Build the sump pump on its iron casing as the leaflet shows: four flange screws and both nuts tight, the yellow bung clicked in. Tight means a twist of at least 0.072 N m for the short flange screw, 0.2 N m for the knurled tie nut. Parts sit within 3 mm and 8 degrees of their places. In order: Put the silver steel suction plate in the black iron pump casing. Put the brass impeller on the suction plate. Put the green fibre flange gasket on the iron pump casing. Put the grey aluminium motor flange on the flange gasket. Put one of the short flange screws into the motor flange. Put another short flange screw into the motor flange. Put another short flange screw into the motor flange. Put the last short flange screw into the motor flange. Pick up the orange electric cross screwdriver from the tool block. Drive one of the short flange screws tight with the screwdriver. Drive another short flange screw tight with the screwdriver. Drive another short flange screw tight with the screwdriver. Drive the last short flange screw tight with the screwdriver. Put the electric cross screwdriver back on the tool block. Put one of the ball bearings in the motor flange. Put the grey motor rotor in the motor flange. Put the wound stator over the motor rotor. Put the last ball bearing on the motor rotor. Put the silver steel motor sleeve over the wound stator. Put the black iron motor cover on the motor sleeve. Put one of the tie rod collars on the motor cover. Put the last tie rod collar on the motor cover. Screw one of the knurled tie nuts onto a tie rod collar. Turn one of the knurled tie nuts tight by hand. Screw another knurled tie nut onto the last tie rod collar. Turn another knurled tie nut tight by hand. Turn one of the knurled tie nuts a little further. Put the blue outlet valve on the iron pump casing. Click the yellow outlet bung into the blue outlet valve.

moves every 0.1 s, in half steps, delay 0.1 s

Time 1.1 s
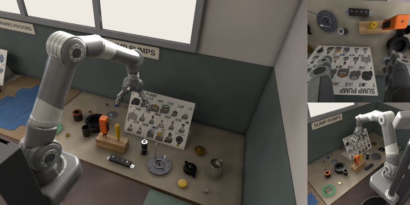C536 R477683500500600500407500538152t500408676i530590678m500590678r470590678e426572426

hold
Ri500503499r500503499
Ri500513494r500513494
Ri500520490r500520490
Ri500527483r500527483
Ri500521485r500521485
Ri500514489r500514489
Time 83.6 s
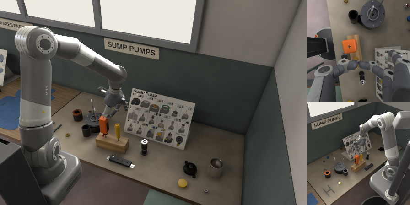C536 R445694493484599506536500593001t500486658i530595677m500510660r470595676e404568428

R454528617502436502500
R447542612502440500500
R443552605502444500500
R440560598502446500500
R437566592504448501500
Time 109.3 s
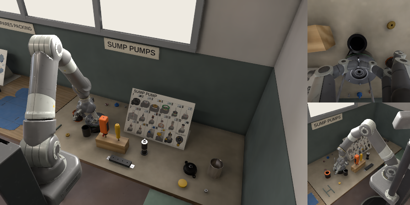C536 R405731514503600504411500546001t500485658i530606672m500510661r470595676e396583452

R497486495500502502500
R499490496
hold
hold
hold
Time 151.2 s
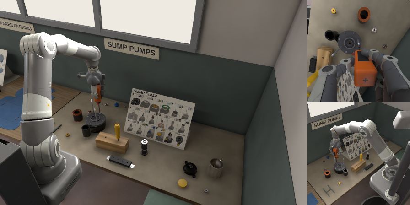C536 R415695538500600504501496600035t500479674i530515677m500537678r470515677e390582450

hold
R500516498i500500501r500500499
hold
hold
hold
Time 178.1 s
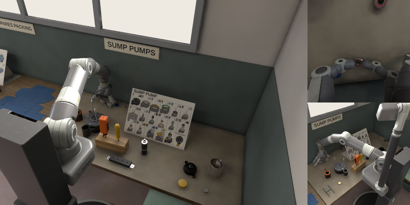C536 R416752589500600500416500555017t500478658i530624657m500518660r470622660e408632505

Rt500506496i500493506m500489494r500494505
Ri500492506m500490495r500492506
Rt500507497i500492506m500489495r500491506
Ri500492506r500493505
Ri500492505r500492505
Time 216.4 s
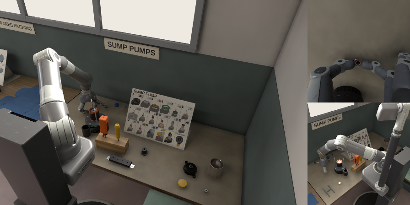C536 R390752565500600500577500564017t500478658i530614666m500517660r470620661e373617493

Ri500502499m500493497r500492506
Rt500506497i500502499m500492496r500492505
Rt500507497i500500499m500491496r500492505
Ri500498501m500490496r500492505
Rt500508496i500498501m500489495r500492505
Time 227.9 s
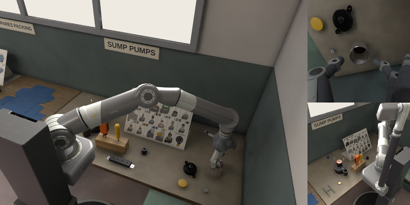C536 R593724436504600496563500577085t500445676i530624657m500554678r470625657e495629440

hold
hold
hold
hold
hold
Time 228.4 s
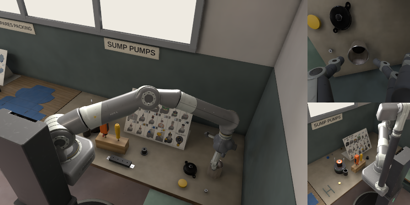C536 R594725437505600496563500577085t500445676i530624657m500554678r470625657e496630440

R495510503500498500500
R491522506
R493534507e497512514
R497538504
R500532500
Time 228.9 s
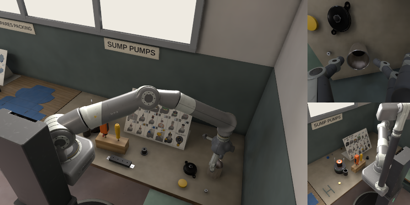C536 R593732438504600496563500578085t500445676i530624657m500554678r470625657e496632442

R500522498
hold
R500502502
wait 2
Rt500504500m500495500
Rt500505500
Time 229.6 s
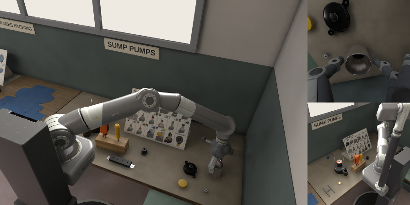C536 R593735438505600496563500578085t500445676i530624657m500553678r470625657e496634442

Rt500505500m500495500
Rt500505499m500495498
Rt500505497m500495497
Rt500505496m500493493
Rt500502499m500495493
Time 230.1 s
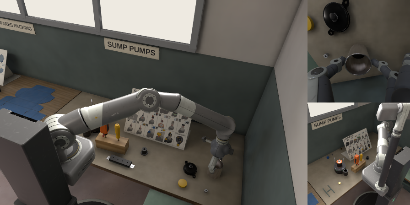C536 R593735438505600496563500578070t500452674i530624657m500545675r470625657e496634442

Rt500503501m500496501
Rt500509500i500497503m500489502r500497503
Rt500515498i500493506m500481500r500493506
Rt500515498i500492507m500479497r500492506
Rt500515497i500492506m500480496r500492506
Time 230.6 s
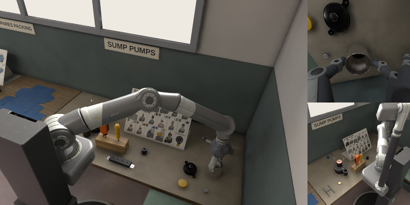C536 R593735437505600496563500578066t500453674i530620661m500542675r470620661e496634442

Rt500516497i500492506r500492506
Ri500492506r500492505
Ri500492505r500492505
R498498502r500492505
R495486503i500497502r500492505
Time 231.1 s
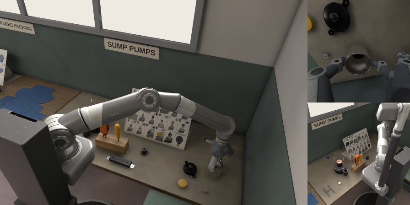C536 R593735437505600496563500578065t500453674i530607671m500542674r470607670e496633442

R489468506i500495503r500492505
R462448517
R435436532t500515497i500498501r500496502
R411434546i500499500r500499500
R400442550
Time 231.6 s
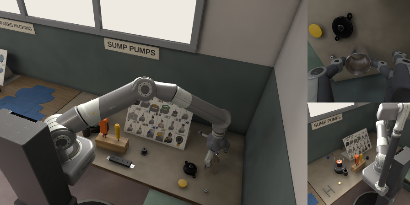C536 R582723443505600497563499578065t500454674i530602673m500542675r470598675e485613450

R394450550i500497501r500498500e415412548
R392454552i500496502r500497501
R391458554
R392462552i500496502
R391464554
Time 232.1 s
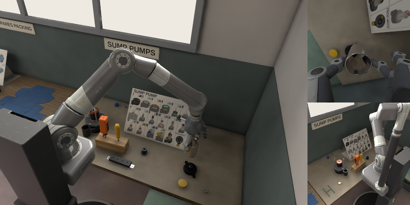C536 R553711457506600497563499578065t500454674i530598675m500542675r470595676e461591459

R391464556
R389466556e409452508
R389468554
R389468556
R391468554
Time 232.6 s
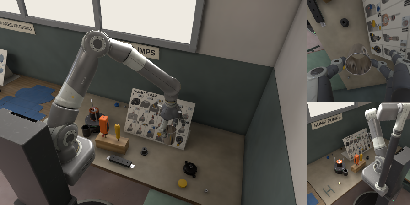C536 R522702472505600497563499578065t500454674i530596676m500542675r470595676e435576459

R391468554
R389468556
R391468554
R391470554e437476467
R391468554e444478464
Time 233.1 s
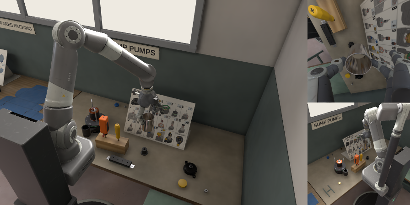C536 R492693487505600497563499578065t500454674i530596676m500542675r470595676e415567450

R391466556
R391466554
R391468554
R391468554
R393466554
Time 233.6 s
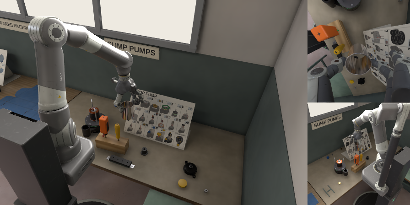C536 R461684502505600496563499578065t500454674i530596676m500542675r470595676e406562438

R391466554
R391468554
R389474554
R389480554e467506512
R394496550
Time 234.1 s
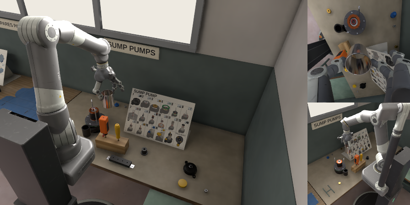C536 R430676517505600496563500578065t500454674i530596676m500542675r470595676e399562436

R403516546
R428546535
R457568522
R480570510
R496560501
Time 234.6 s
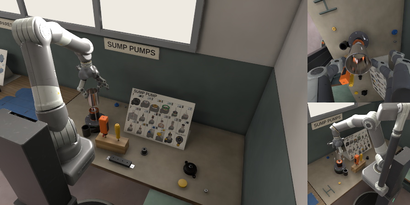C536 R410687527505600496563500578065t500454674i530596676m500542675r470595676e389567448

R504546499
R504532499
R502516498
hold
hold
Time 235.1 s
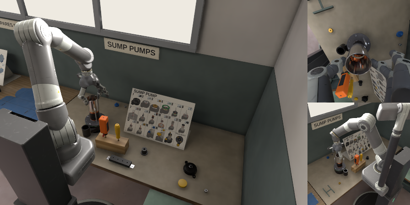C536 R410696527505600496563500578065t500454674i530596676m500542675r470595676e388569452

hold
hold
R500516500
R500532500502502500500
R500540500
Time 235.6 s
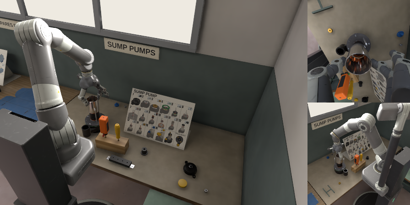C536 R410700527505600497563500577065t500454674i530596676m500542675r470595676e387571453

R500542500
R500544500
R500542500
R500536500e487516524
R500528500e488514518
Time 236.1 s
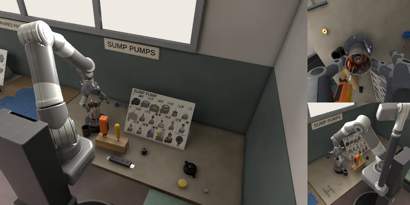C536 R410712527504600497563500577065t500454674i530596676m500542675r470595676e385575461

R500514500
R500504498
R500498498
hold
hold
R500502500
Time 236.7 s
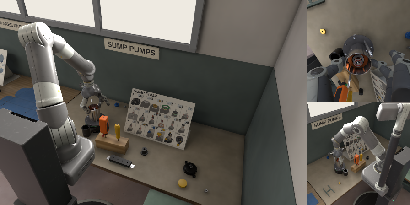C536 R410714527504600497563499577065t500454674i530596676m500542675r470595676e384576462

R500506500
R500506500
R500506500
R500506498
R500506498
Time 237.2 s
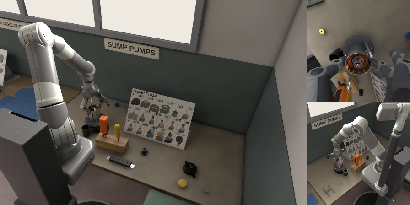C536 R410716527504600497563499577065t500454674i530596676m500542675r470595676e384577463

R500504500
R500502500
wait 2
R502502500t500508499i500499500m500490499
Rt500501500i500499500m500499500
R500502500t500498502i500501500m500501503
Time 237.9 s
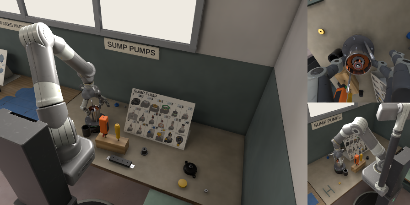C536 R410717527505600497563499577067t500453674i530595676m500543675r470595676e384577464

Rt500497502i500501500m500502503
Rt500497502m500503503
Rt500494501i500508496m500507501r500508496
Ri500516491m500507500r500519490
Rt500496500i500521487r500520488
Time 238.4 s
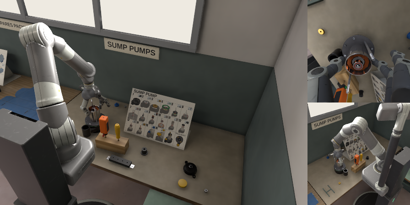C536 R410717527504600497563499577080t500447676i530604672m500550678r470604672e384577464

Rt500497500i500518487m500503500r500515489
Ri500510492m500502500r500506495
R500488500i500505496r500507495
R500466498i500505496
R507440495500504500500
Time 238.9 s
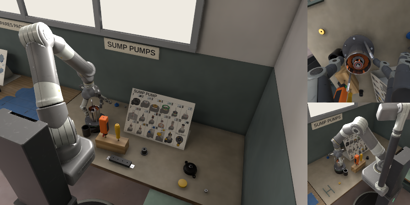C536 R410714527504600497563499577085t500445676i530620661m500553678r470618663e385576462

R518418489500510500500i500504496r500506494
R541416478502518500500r500505495
R573428459502530500500i500502498
R596448446502536502500
R607470442502538502500
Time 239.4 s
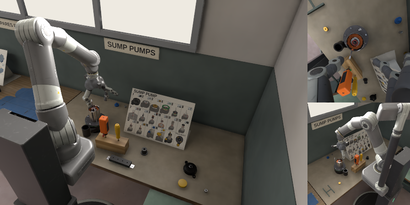C536 R425694519503600499579498562085t500444676i530624657m500553678r470624657e394566446

R612486439502536500500
R612498439502532500500
R610508438502528500500e524498503
R610516438500524498500
R608522440500518498500
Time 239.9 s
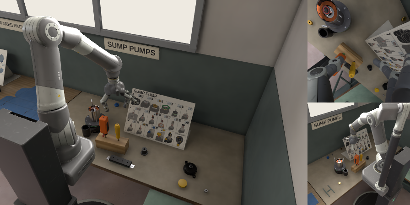C536 R456694502501600501593498536085t500444676i530625657m500553678r470624657e403564443

R610526440500512498500
R608530438500506498500
R606534439
R605536441
R606538439
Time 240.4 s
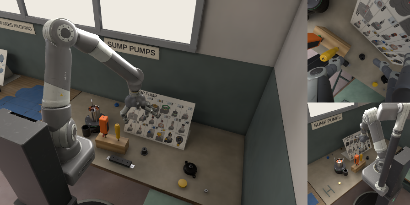C536 R486703485502600501595498530085t500444676i530625657m500553678r470624657e417569454

R604538439
R604538439
R604540439e580540526
R604540439
R602540439
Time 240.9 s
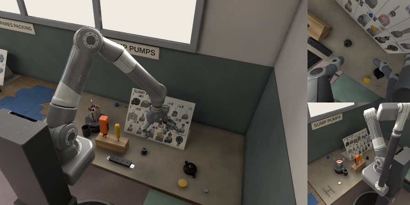C536 R515714468501600501595498530085t500444676i530625657m500553678r470624657e440580462

R602540439
R604540439
R604540439
R600540440
R595538443
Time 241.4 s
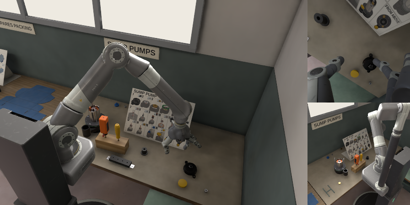C536 R544726451501600501595499530085t500444676i530625657m500553678r470624657e466595459

R581534451
R565530462e548548485
R543528476
R522524490
R507516497
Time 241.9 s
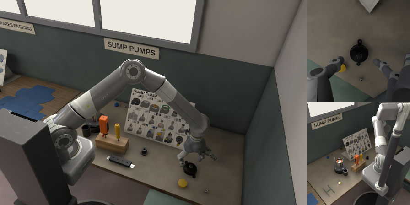C536 R560735441501600501595498530085t500444676i530625657m500553678r470624657e479608454

R500506500
hold
hold
R502518502
R502536502
